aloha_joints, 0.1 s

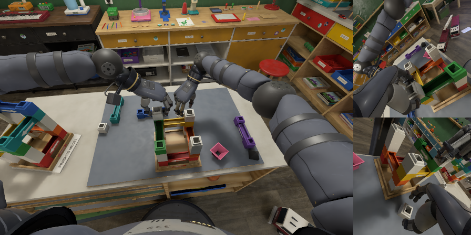R joints 79 3 -94 37 123 -90 -109, 565 -7 90, -1 0 -100, -76 64 1, 51, tips 15 14 125, 24 80 125, 6 80 126, -9 41 66, -22 39 59. L joints 99 51 -102 116 104 -47 -20, 449 96 204, 1 -1 -100, -19 98 -1, 34, tips 15 -21 124, 24 -70 126, 7 -70 125, -10 -42 56, -22 -42 51. Torso joints 627. Base. Head 4 53. Camera 124 5 610, 60 4 -80, 7 -100 0
[1.720, 0.897, -1.781, 2.032, 1.812, -0.815, -0.351, 0.36, 0.015, -0.021, 0.124, 0.024, -0.070, 0.126, 0.007, -0.070, 0.125, -0.010, -0.042, 0.056, -0.022, -0.042, 0.051, 1.385, 0.048, -1.638, 0.644, 2.146, -1.574, -1.896, 0.53, 0.015, 0.014, 0.125, 0.024, 0.080, 0.125, 0.006, 0.080, 0.126, -0.009, 0.041, 0.066, -0.022, 0.039, 0.059, 0.627, 0.000, 0.000, 0.000, 0.068, 0.925]

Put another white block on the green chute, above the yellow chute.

[1.724, 0.896, -1.777, 2.032, 1.816, -0.820, -0.349, 0.43, 0.015, -0.016, 0.124, 0.024, -0.076, 0.126, 0.007, -0.076, 0.125, -0.011, -0.042, 0.057, -0.021, -0.042, 0.051, 1.357, -0.013, -1.633, 0.563, 2.128, -1.567, -1.921, 0.53, 0.015, 0.014, 0.125, 0.024, 0.080, 0.126, 0.006, 0.081, 0.126, -0.009, 0.041, 0.066, -0.021, 0.039, 0.059, 0.627, 0.000, 0.000, 0.000, 0.065, 0.925]
